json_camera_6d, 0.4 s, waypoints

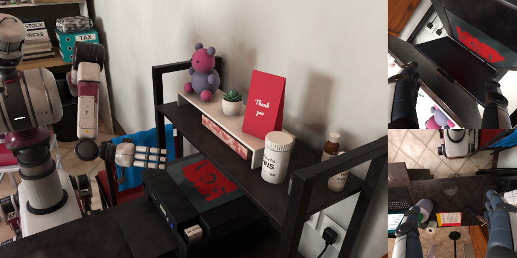R -604 -93 855, 0 87 50, 88 -24 42, 126, tips 0 -75 145, 23 74 147, 0 74 147, -23 74 147. L -108 98 1023, 97 14 19, -20 8 98, 126, tips 0 76 145, 23 -74 147, 0 -74 147, -23 -74 147. Camera 892, 0 -87 -50
{"right": {"position": [-0.604, -0.093, 0.855], "rotation": [-0.483, -0.435, 0.760, 0.876, -0.239, 0.420], "gripper": 0.126, "thumb": [0.000, -0.075, 0.145], "index": [0.023, 0.074, 0.147], "middle": [0.000, 0.074, 0.147], "ring": [-0.023, 0.074, 0.147]}, "left": {"position": [-0.108, 0.098, 1.023], "rotation": [-0.118, 0.987, -0.105, -0.199, 0.081, 0.977], "gripper": 0.126, "thumb": [0.000, 0.076, 0.145], "index": [0.023, -0.074, 0.147], "middle": [0.000, -0.074, 0.147], "ring": [-0.023, -0.074, 0.147]}}

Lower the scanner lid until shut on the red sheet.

{"right": {"position": [-0.605, -0.094, 0.855], "rotation": [-0.483, -0.434, 0.760, 0.876, -0.239, 0.420], "gripper": 0.126, "thumb": [0.000, -0.075, 0.145], "index": [0.023, 0.074, 0.147], "middle": [0.000, 0.074, 0.147], "ring": [-0.023, 0.074, 0.147]}, "left": {"position": [-0.121, 0.062, 1.009], "rotation": [-0.138, 0.923, 0.360, 0.165, -0.337, 0.927], "gripper": 0.126, "thumb": [0.000, 0.076, 0.145], "index": [0.023, -0.074, 0.147], "middle": [0.000, -0.074, 0.147], "ring": [-0.023, -0.074, 0.147]}}
